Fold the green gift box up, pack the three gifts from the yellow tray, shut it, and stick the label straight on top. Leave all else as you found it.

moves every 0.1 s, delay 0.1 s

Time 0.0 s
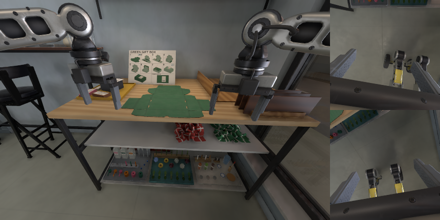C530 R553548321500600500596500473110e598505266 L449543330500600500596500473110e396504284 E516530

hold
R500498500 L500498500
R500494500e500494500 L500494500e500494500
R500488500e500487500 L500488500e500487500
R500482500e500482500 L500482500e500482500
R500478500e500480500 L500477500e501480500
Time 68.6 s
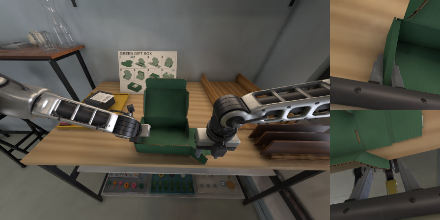C540 R539598298500600502600500497052e607520285 L473608335503583556600500495009e409527294 E500540

R513525517
R512517525
R507510530
R498505532
R488502530
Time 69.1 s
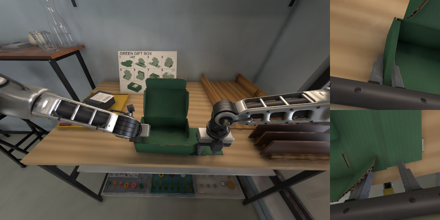C540 R544608310500600500600500497052e608527285 L473608335503583556600500495009e409527294 E500540

R479500525e475497519
R472500516e474499519
R468500507e474501517
R469501497
R473500489
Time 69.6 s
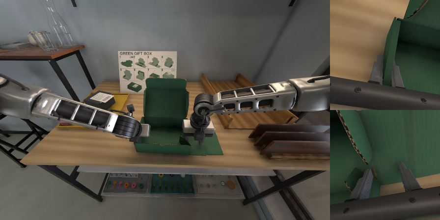C540 R531608318500600500600500497052e595527295 L473608335503583556600500495009e409527294 E500540

R483492489
R497476499
R508464508
R515461510
R524470510
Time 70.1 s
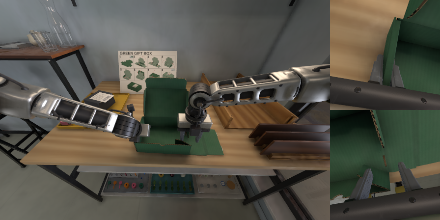C540 R527596317500600501600500497052e592522296 L473608335503583556600499495009e409527294 E500540

R537485512e527492481
R547496512
R550500512
R550503510
R550507508
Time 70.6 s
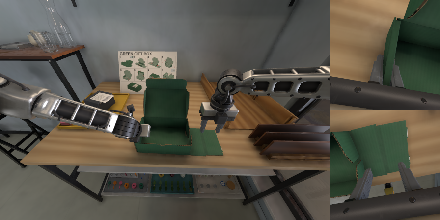C540 R550590323499600500600501497052e607520285 L473609335503583556600499495009e409527294 E500540

R548514506
R544522505
R537530504e510510488
R525538502
R512537501
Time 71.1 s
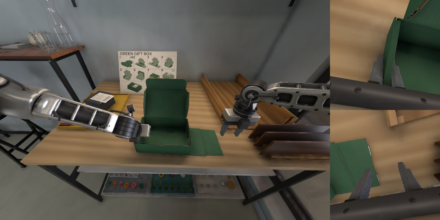C540 R573602325500600500600500497052e618526273 L473609335503583556600499495009e409528294 E500540

R502527500
R496515501
hold
hold
hold
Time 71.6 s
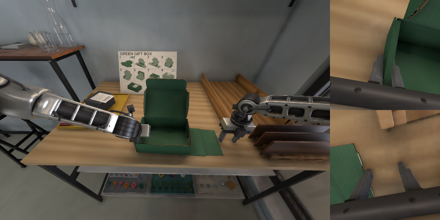C540 R574612325500600500600500497052e618530274 L473609335503583556600499495009e409528294 E500540

hold
hold
R500501502
hold
R499501501
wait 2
R494501501
R490501501
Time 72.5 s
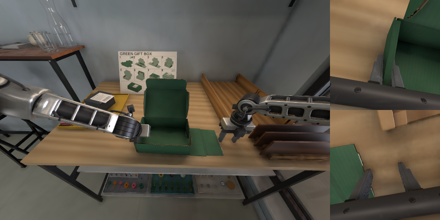C540 R574612325500600500600500497052e618530275 L473609335503583556600499495009e409528294 E500540

R492501501
R494500501500500502500
R493497501500500509500
R492493501500499516500
R489491501501499520500
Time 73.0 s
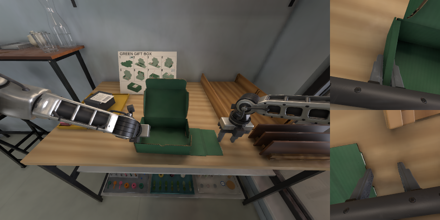C540 R573612326496600500600504496050e618530274 L473609335503583556600500495009e409528294 E500540

R488490501501500520500
R484491501501499521500
R480493501501499521500
R474496501501499520500
R470498501500499519500
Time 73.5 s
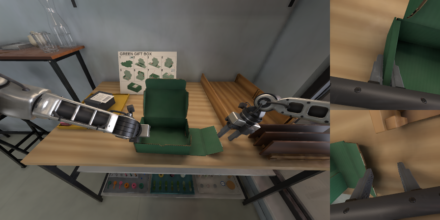C540 R569606326461592502592539496050e623533265 L472609335502583556600500495009e409528294 E500540

R469500502500500518500
R471499502501500518500e498508503
R470498502501500517500
R468497502500499517500
R469497501500499516500e496525501
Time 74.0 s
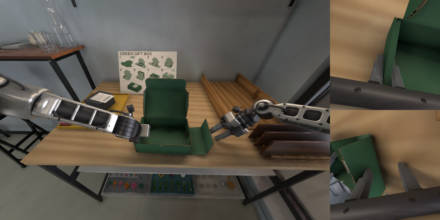C540 R553604326433574503574567497052e623538266 L472609335503583556600500495009e409527294 E500540

R471497501501500514500e495536497
R473495501501500510500e495527498
R474490502500500505500
R475486502500500499500
R475484502500500496500
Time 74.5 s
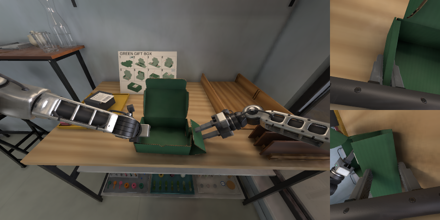C540 R538601327418557503557582498052e620550267 L472609335503583556600500495009e409527294 E500540

R475486502500500496500
R476490502500501495500
R480496502502502490500
R485500503504504486500
R491503504505506485500
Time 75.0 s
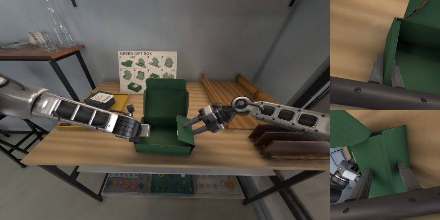C540 R525594327425566505566575498052e616546274 L473609335503583556600500495009e409527294 E500540

R496505504505506484500
R496506504506506484500e491483514
R496507505508506484500
R497508505509505485500
R497508506509505485500
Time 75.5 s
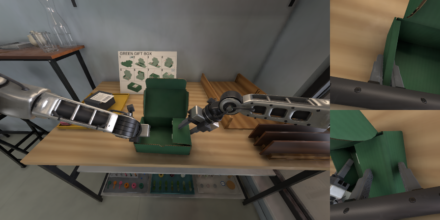C540 R523596329451584521586551497053e611537282 L472608335503583556600500495009e409527294 E500540

R498508506509505485500
R499508506510504486500
R500508506511503486500
R502509506512503485500
R505509505511503485500
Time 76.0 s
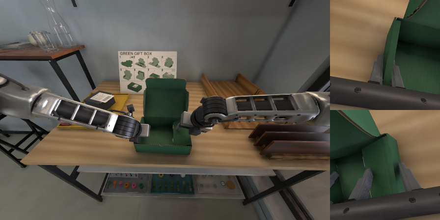C540 R523599330478589541597525497052e603534290 L473608335503583556600500495009e409527294 E500540

R507510504510502485500
R510511504508501487500
R511512503506501490500
R508509502
R503504501501500498500
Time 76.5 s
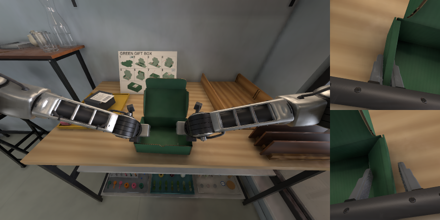C540 R526604332500582557600502497052e594536295 L473608335503583556600500495009e409527294 E500540

hold
hold
R501501501499500500460
R501501501499500500460
R501501502500500499467
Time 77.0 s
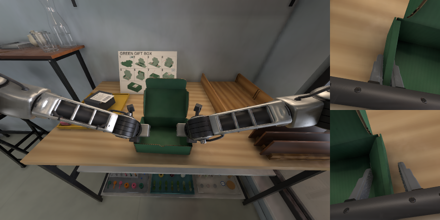C540 R527605332501582557600501497041e594537295 L473608335503583556600500495009e409527294 E500540

R502501502
hold
hold
hold
R497503501500499500500
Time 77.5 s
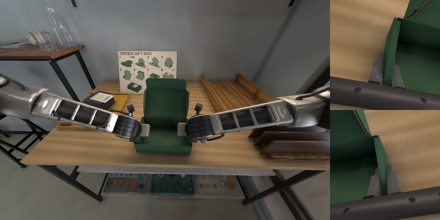C540 R528604332503582557600500496010e594536295 L473608335503583556600499495009e409527294 E500540

R498504501
R498505501
R498507501
R498511501
R498517501
R498522500
R498522500
R498522500
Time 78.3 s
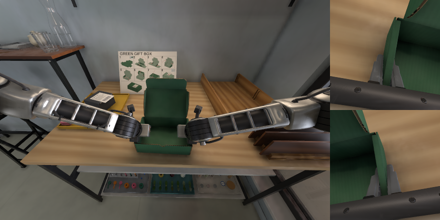C540 R528607332503581558600499495009e594538295 L473608335503583556600499495009e409527294 E500540

R498525500
R498525500
R498523500
R498517501
R498511501
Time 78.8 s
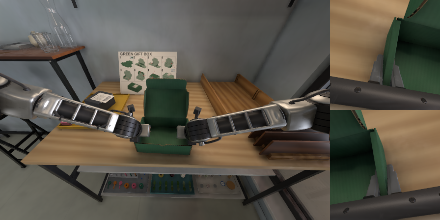C540 R528609333503582557600499495010e594539296 L473609335503583556600499495009e409528295 E500540

R498509502
hold
hold
R500501501500500500500 L500501501500500500500
hold
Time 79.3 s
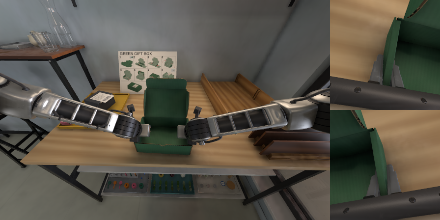C540 R528608332503583555600499495010e594539295 L473608335503583555600500495009e409527294 E500540

L500501502
hold
hold
hold
R500500500500500500500 L500500500500500500500
hold
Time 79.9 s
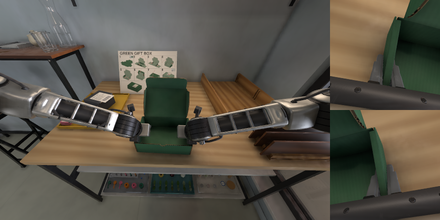C540 R528608332503583555600499495009e594538295 L473608334503584555600499495009e409527294 E500540

R500500501 L500500501
hold
hold
R500500500500500500540 L500500500500500500540
R500500500500500500540 L500500500500500500540
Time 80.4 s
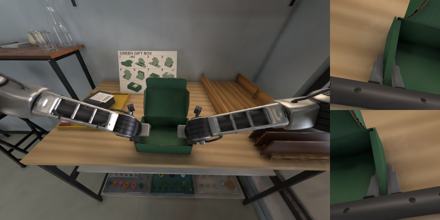C540 R528608332503583555600500495009e594538295 L473608334503584554600500495009e409527294 E500540

R500501500500500500540 L500501500500500500532
R500501500500500500515
hold
hold
R500499500502500500500 L500499500502500500500
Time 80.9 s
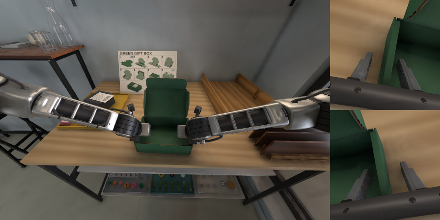C540 R528608332503584555600500495060e594538295 L473608334503584554600499495050e409527294 E500540

R498492498503499500500 L499491497504500500500
R497483493501500500500 L498481492502501500500
R498469488496501501500 L498468485495501501500
R500462484492501501500 L495460480490499501500e490468488
R502468482489500502500 L487460482490494500500e484469483
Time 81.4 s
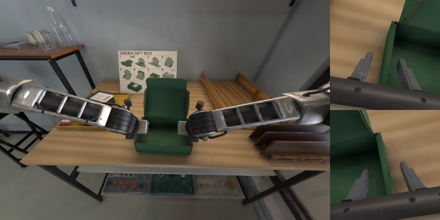C540 R527598328502585553600501495060e595534294 L472597329503585552600500495050e407522291 E500540

R503480483486499505500 L476467487492490499500e480479479
R507491487486498508500 L467479494494486498500e476490477
R512498490487497510500 L462490501495484498500e476499478
R517501491487497511500 L463497506496483498500e480504482
R522502492487498511500 L465499510496482498500e485504486
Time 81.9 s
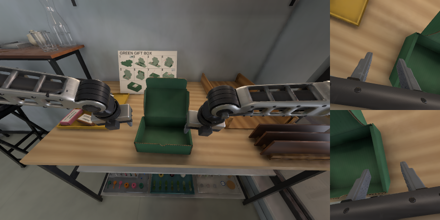C540 R532590320489595531599512497060e606528287 L456584325495591541598497518050e395513280 E500540

R526503492487498511500 L464500513496482498500e487503487
R529504491487497511500 L462501515496482498500e489504488
R532504492487497511500 L461501517496483498500e491504490
R531504493488498509500 L461500519497483498500
R519503496493499505500 L461500521497482498500
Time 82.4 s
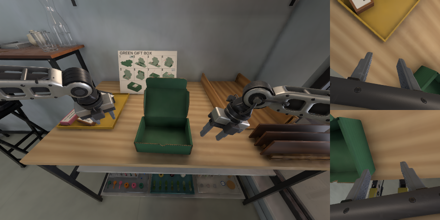C540 R548592316468595506595532495060e621532270 L436584333488594531587495550050e388515273 E500540

L461501521496482498500
L462500521496483498500
R499500500500500500500 L463500521497483498500
R500500500 L465500520497483498500e505500507
L467500518497482498500e507499509
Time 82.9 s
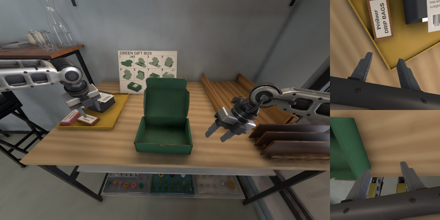C540 R550592315465594502594535495060e623533266 L415585345484597519565496576050e388518273 E500540

L468501517497483498500e508501510
L467505517497483498500
L466516517497484498500
L468524515497487498500
L481518509499493500500
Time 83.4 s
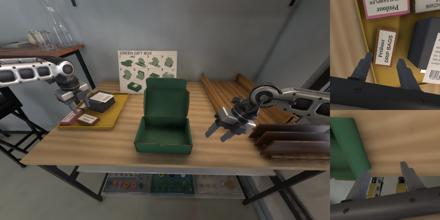C540 R550592315465594502594535495060e623533266 L396589354484598507537499593050e392520279 E500540

hold
L500499500
L499499500500500500500
hold
hold
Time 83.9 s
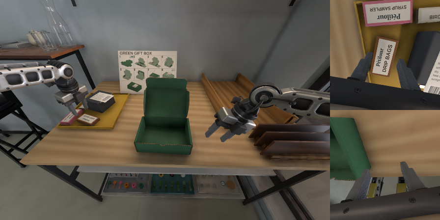C540 R551592315465594502594535495060e623533266 L393592355484599506534500594050e394523282 E500540

L501500500
hold
R500501499
hold
hold
L500503500500500500518
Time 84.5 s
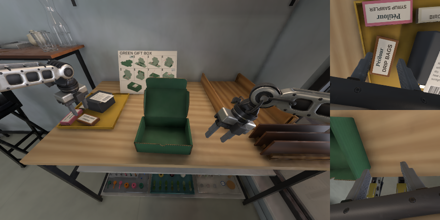C540 R550592315465594502594535495060e623533266 L393592355484599506534500594050e394523282 E500540

L498514501
L497526501
L497529501
L499525501
L500521500
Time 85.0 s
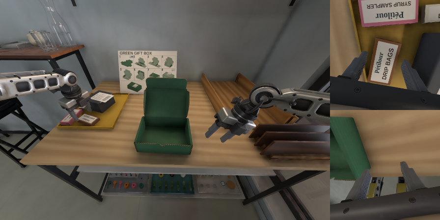C540 R551592315466594502594535495060e623533266 L392601356484599506534500594068e395528283 E500540

L500517499
L500509500
hold
hold
hold
L500500500500500500485
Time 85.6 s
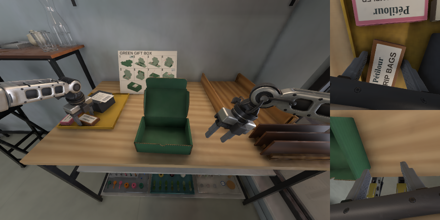C540 R551592315465594502594535495060e623533266 L392608356484598506534500594068e396531284 E500540

hold
hold
hold
L500491499e499493499
L499475498500500500497e496483495
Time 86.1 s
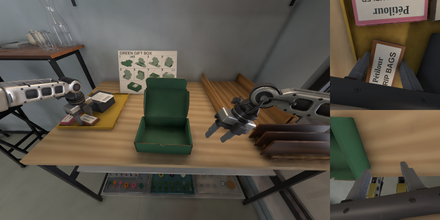C540 R551592315465594502594535495060e623533266 L392608356484598506534500594055e396531284 E500540

L499460493
L498453484500501500500
L509456481500504500500
L527466483500508500500
L540478484499512500500
